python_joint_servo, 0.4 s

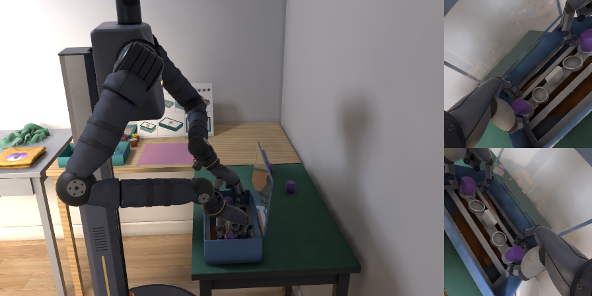R joints -37 23 5 120 30 -46 -13, 300 -280 67, -1 0 -100, 96 29 -1, 46, tips 15 16 125, 24 77 125, 6 77 126, -10 42 58, -22 41 53. L joints 38 16 -100 104 -2 -76 84, 330 -58 68, -1 0 -100, -94 34 1, 46, tips 15 -15 125, 25 -76 126, 7 -76 125, -10 -42 58, -22 -41 52. Torso joints 858. Base. Camera 103 -1249 765, 16 91 -38, 98 -18 -1
right.servo_j([-0.651, 0.407, 0.082, 2.087, 0.516, -0.800, -0.228])
right.gripper.move(0.046)
right.move_thumb(0.015, 0.016, 0.125)
right.move_index(0.024, 0.077, 0.125)
right.move_middle(0.006, 0.077, 0.126)
right.move_ring(-0.010, 0.042, 0.058)
right.move_little(-0.022, 0.041, 0.053)
left.servo_j([0.658, 0.276, -1.753, 1.813, -0.039, -1.334, 1.474])
left.gripper.move(0.046)
left.move_thumb(0.015, -0.015, 0.125)
left.move_index(0.025, -0.076, 0.126)
left.move_middle(0.007, -0.076, 0.125)
left.move_ring(-0.010, -0.042, 0.058)
left.move_little(-0.022, -0.041, 0.052)
torso.move(0.858)
base.move(0.000, 0.000, 0.000)

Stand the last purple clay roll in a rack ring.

right.servo_j([-0.713, 0.465, 0.207, 2.230, 0.597, -0.863, -0.179])
right.gripper.move(0.055)
right.move_thumb(0.015, 0.012, 0.125)
right.move_index(0.024, 0.081, 0.125)
right.move_middle(0.006, 0.081, 0.125)
right.move_ring(-0.010, 0.041, 0.064)
right.move_little(-0.022, 0.040, 0.058)
left.servo_j([0.714, 0.348, -1.723, 1.976, 0.006, -1.415, 1.462])
left.gripper.move(0.055)
left.move_thumb(0.015, -0.012, 0.124)
left.move_index(0.025, -0.082, 0.126)
left.move_middle(0.007, -0.081, 0.126)
left.move_ring(-0.010, -0.041, 0.064)
left.move_little(-0.021, -0.040, 0.057)
